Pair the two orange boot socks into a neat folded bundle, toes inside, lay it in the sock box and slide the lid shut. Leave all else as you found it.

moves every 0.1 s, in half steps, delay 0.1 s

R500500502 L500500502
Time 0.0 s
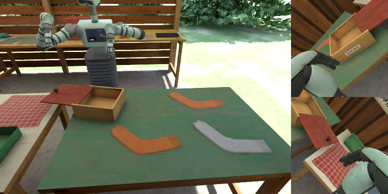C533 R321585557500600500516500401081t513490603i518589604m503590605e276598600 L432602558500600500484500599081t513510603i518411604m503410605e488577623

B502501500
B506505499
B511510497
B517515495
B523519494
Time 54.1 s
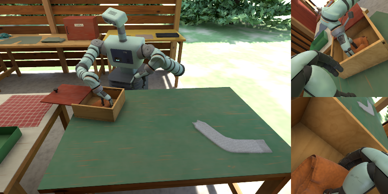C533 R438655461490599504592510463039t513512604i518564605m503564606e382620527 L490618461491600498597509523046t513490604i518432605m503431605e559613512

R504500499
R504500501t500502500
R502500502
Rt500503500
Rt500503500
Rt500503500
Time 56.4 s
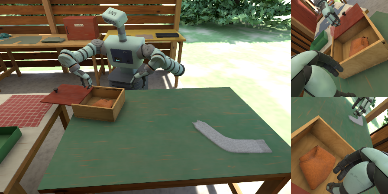C533 R409623467495600501595505468018t513524605i518556605m503552606e360606532 L490618461491600498597509523046t513490604i518432605m503431605e559613512

R394496522499494496500t500505500i500496500m500494500
R394496522499494496500t500505500i500496500m500494499
R394496522500494498500t500505500i500496500m500495499
R396496522500494498500t500505500i500495500
R396496522500494498500t500505500i500495500
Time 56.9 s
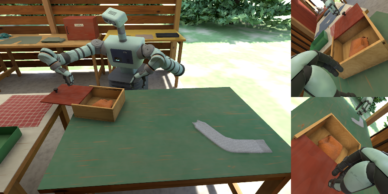C533 R377621473498600500597502474002t513531605i518549605m503543605e346606541 L490618461491600498597509523046t513490604i518432605m503431605e559613512

R396498522500494498500t500505500i500495500
R402502521500494498500i500495500
R406510520500494498500t500504499i500498499m500499500
R412518519500494498500t500508497i499495498m500498499
R424522517498494500500t500507497i499497498
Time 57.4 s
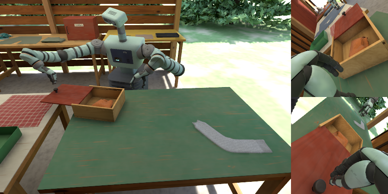C533 R349622478502600499598498480000t513536605i518545605m503542605e339602547 L490618461491600498597509523046t513490604i518432605m503431605e559613512

R447520511498496500500t500505498i500497499
R469516507i500497499m501499500
R487508504
hold
hold
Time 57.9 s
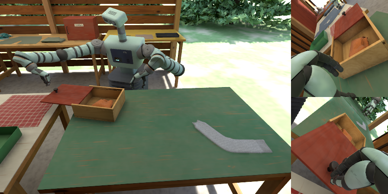C533 R338626480503600498598497482000t513537604i518545605m504542605e339601547 L490618461491600498597509523046t513490604i518432605m503431605e559613512

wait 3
R502500502
hold
hold
R504522501500498500500
R506542501
R510542498500498500500
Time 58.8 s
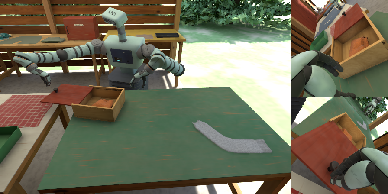C533 R339628480502600498598498483000t513537604i518545605m504542605e339602547 L490618461491600498597509523046t513490604i518432605m503431605e559613512

R516534497
R526520498
R536508498
R548502496t500504499i500497499
R561502492500498500500
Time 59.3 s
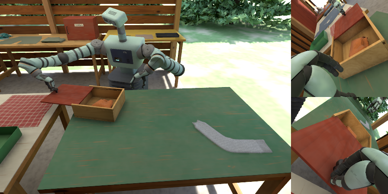C533 R343635479502600498599498483000t513537604i518545605m504540605e339608548 L490618461491600498597509523046t513490604i518432605m503431605e559613512

R569502490
R576502491t500504498
R578502491
R580502491
R580502491
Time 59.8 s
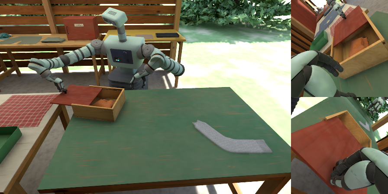C533 R362635476502600498599498484000t513536604i518544605m504538604e342612547 L490618461491600498597509523046t513490604i518432605m503431605e559613512

R580502493
R580502493m499503501e529518479
R578502493
R576502493t500505499
R572502492m500503501
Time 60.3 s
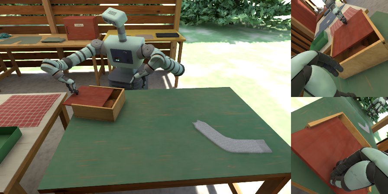C533 R382635473502600498599498484000t513536604i518544605m504538604e348615542 L490618461491600498597509523046t513490604i518432605m503431605e559613512

R559502492
R548502496
R538502498
R532502499
R523502502
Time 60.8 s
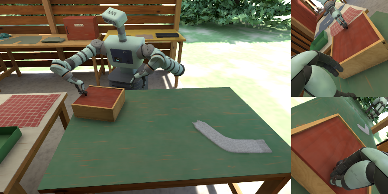C533 R396635470502600498599498484000t513536605i518544605m504538603e354616538 L490618461491600498597509523046t513490604i518432605m503431605e559613512

hold
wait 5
Rt499504498
hold
hold
hold
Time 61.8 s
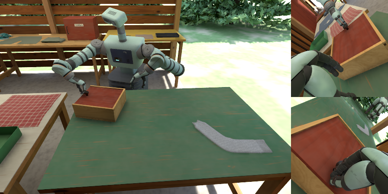C533 R398635470502600498599497484000t513535604i518543605m504535602e354617537 L490618461491600498597509523046t513490604i518432605m503431605e559613512

R500490502 L504496501500496500500
R494478503i500499500 L508490501500492500500
R481462509500502500500 L514480500498486502500
R468446516500504500500t500503499 L516472499498480502500
R462440525500508500500t500496500i500503500m500507502 L516466499498478502500
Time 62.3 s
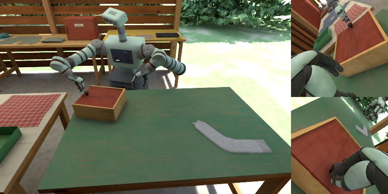C533 R396629471502600498598497483000t513537604i518545606m504540604e353614537 L492615460490599497595510531046t513490604i518432605m503431605e560611513

R463440535500514498500t499484501i501513500m500514502 L518464497498476502500
R465442544500518498500t499477500i500519500m500522501 L520464497498474502500
R468446550501522496500t500480500i499518500m500516500 L520464499498474502500
R471448554501524496500m500513500 L520466499498476502500
R471450556499524496500t500495500m500507500 L518468499498478502500
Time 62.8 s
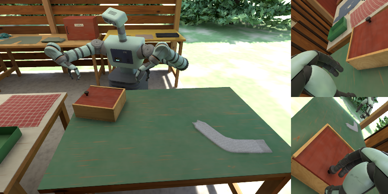C533 R387615480504600497595496469030t513517604i519561606m503559606e341606546 L497606459489599494586512550046t513490604i518432605m503431605e565604516

R471452556499524496500t500499500 L512476498500484502500
R472454551499522496500 L508486499500490500500
R480466538502516498500
R490478524502510498500
R496490513
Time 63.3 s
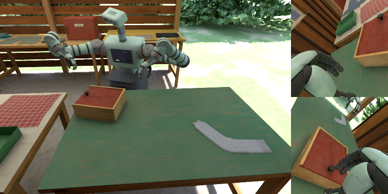C533 R380602494506600495586493450040t513513604i518566606m503566606e330600560 L500601458489599492578513561046t513490604i518432605m503431605e567599518

R499498504500502500500
hold
hold
hold
hold
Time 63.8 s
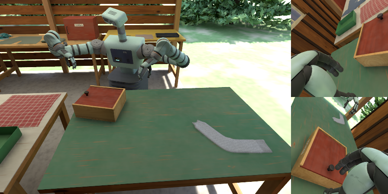C533 R379601495506600496585493448040t513513604i518566606m503566606e329599561 L500601458489599492578513561046t513490604i518432605m503431605e567599518

hold
hold
hold
hold
hold
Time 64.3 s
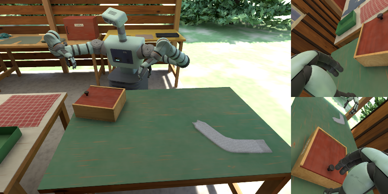C533 R379601495506600496585493448040t513513604i518566606m503566606e329599561 L500601458489599492578513561046t513490604i518432605m503431605e567599518

done
